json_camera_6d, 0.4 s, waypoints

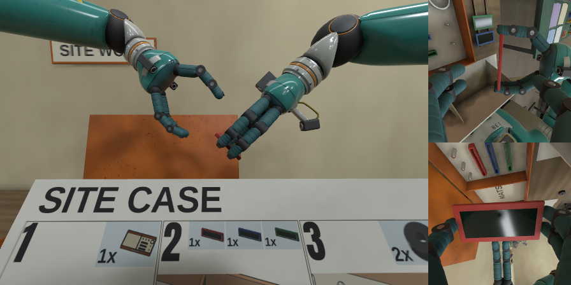R 35 -1 279, -70 69 17, -17 8 -98, 105, tips 0 -62 146, 12 60 147, -12 60 147. L -33 -61 289, 70 71 -5, 69 -70 -16, 88, tips 0 52 147, 12 -52 148, -12 -52 148. Base. Head 0 5. Camera 306, 0 -100 -9
{"right": {"position": [0.035, -0.001, 0.279], "rotation": [0.691, 0.720, -0.061, -0.167, 0.076, -0.983], "gripper": 0.105, "thumb": [0.000, -0.062, 0.146], "index": [0.012, 0.060, 0.147], "middle": [-0.012, 0.060, 0.147]}, "left": {"position": [-0.033, -0.061, 0.289], "rotation": [0.155, -0.078, 0.985, 0.694, -0.701, -0.165], "gripper": 0.088, "thumb": [0.000, 0.052, 0.147], "index": [0.012, -0.052, 0.148], "middle": [-0.012, -0.052, 0.148]}, "base": [0.000, 0.000, 0.000], "head": [0.001, 0.088]}

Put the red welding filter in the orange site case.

{"right": {"position": [0.036, -0.001, 0.279], "rotation": [0.691, 0.720, -0.066, -0.167, 0.070, -0.983], "gripper": 0.090, "thumb": [0.000, -0.052, 0.147], "index": [0.012, 0.052, 0.148], "middle": [-0.012, 0.052, 0.148]}, "left": {"position": [-0.025, -0.054, 0.287], "rotation": [0.155, -0.080, 0.985, 0.690, -0.705, -0.166], "gripper": 0.073, "thumb": [0.000, 0.044, 0.146], "index": [0.012, -0.045, 0.147], "middle": [-0.012, -0.045, 0.147]}, "base": [0.000, 0.000, 0.000], "head": [0.002, 0.090]}
